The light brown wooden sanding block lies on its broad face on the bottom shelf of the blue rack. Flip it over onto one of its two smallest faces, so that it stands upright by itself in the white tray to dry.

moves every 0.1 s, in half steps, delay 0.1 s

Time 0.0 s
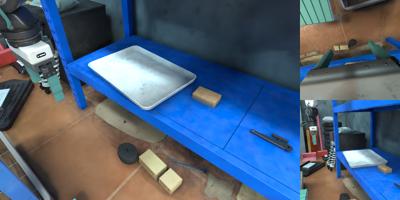C541 R438577346500600500424500565110

hold
R506502504502506495500
R517506511504514488500
R533512520508528480500
R551518528515542473500
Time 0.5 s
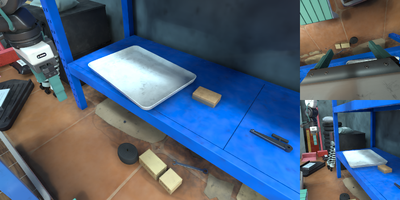C541 R440578348506600502430503571110

R564522534523550475500
R569522536528556479500
R571524535532558484500
R573524535534558487500
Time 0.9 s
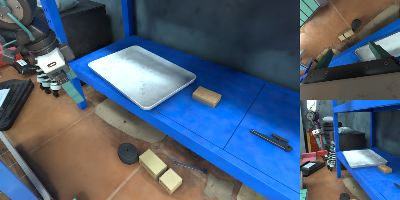C541 R455583355527596513463498593110

R572524533536556493500
R572524533538556494500
R572522533541556495500
R570520534542554497500
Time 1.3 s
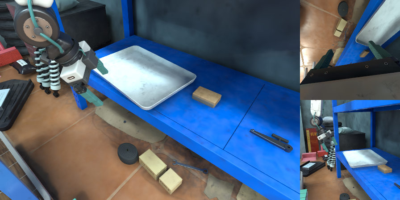C541 R471589363540589524505472596110

R569520532544552497500
R569520532544550498500
R569520532545550500500
R569518532548550501500
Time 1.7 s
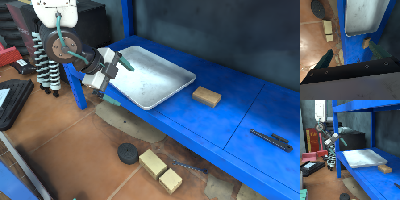C541 R486593370552578534539443573110

R569520532548548501500
R571520529548548501500
R571520529549548501500
R570518527552546502500
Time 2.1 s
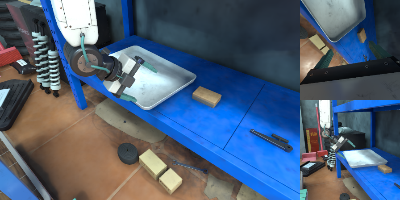C541 R502598377565566538559425529110

R568518528552544502500
R569518525552544502500
R569518524552544502500
R568518522552544502500
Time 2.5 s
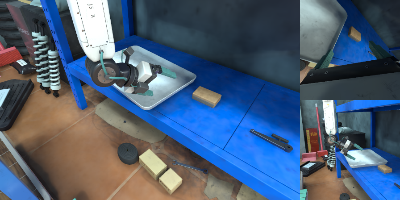C541 R518602383577552538562425477110

R567518524552542502500
R567520524552542502500
R567522524552542502500
R567522524553542504500
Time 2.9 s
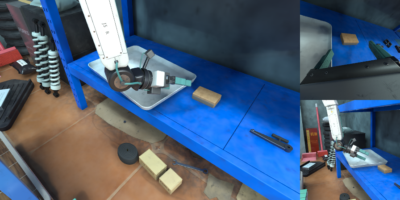C541 R533606388587540530549445432110

R566526522552544508500
R563532521549546512500
R555536520544544516500
R544538516537540518500
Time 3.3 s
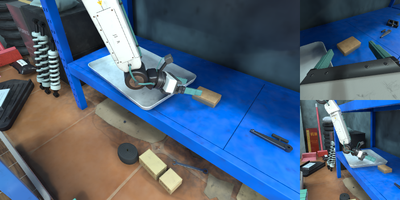C541 R547613393592537515523480405110

R530532512526530518500
R516522509516518515500
R507512506509510512500
R501504504504504505500
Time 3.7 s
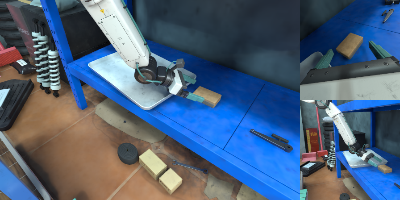C541 R553619396589546504505499400110

hold
hold
R503500501
R510508503498502507500
R515518507499504513500
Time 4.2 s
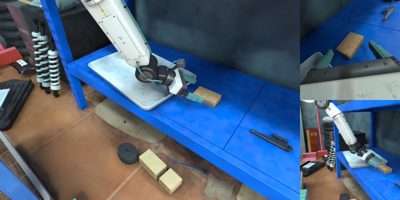C541 R553619396588547504504500400110

R521526509500506517500
R522528507499508520500
R518522504501506519500
R512514504501504515500
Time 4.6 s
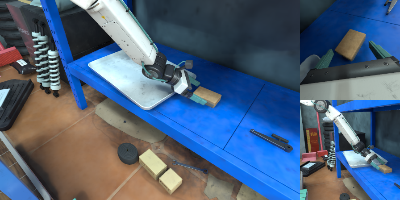C541 R558624398582558499499500400110

R510508503499502509500
R506506500500500506500
R496504484
R489500470
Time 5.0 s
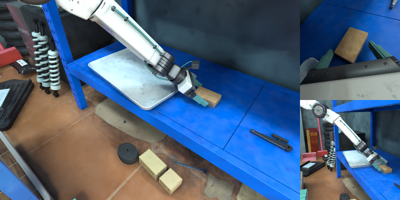C541 R560627398577564498498500400110

R484498457
R479500450500502500500
R479500448
R477500451
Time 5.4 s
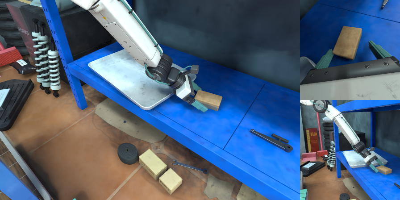C541 R556627389577564498497500400110

R481498454
R486500467
R500500489
R512502510499500498500
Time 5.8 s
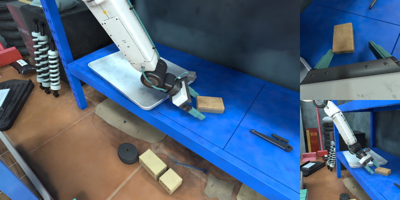C541 R552627380577564498497500400110

R523502521
R529502519499498498500
R526502512
R517502506
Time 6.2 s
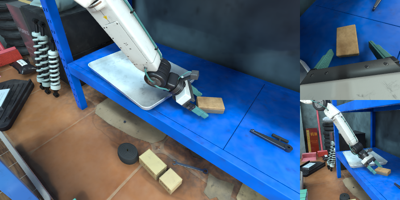C541 R557627383577563498498500400110

R510502503
hold
hold
hold
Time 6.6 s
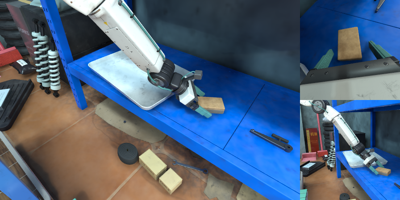C541 R559628384577563498498500400110

R500500500500500500460
R500500500500500500460
R498500501500500500460
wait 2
R500498500500500500460
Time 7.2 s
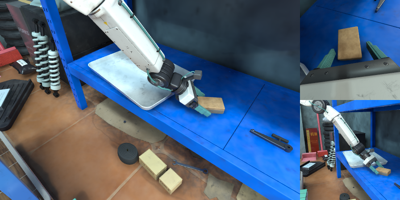C541 R559628384578563498498500400082

R500498500500500500460
R500500500500500500460
R500502500500500500460
R500500500
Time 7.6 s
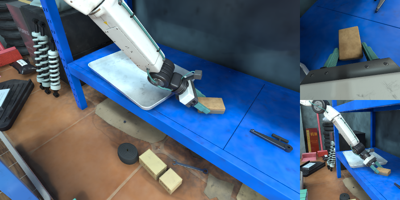C541 R559627384578563498498500400070

R500498500500500500490
R500498500500500500490
R499498498500500500490
R495494493
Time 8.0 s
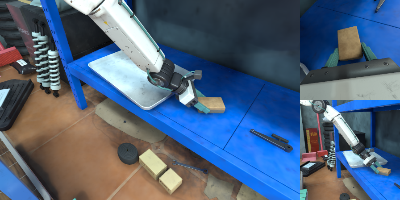C541 R559627384577563498498500400066

R490486485499500498500
R480472475494496496500
R467462470486488497500
R460456479469474492500
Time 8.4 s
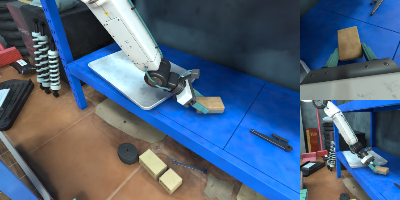C541 R556623380579562498501496400066

R459458494454458485500
R461466510446450482500
R463470520446450482500
R464470528448448481500
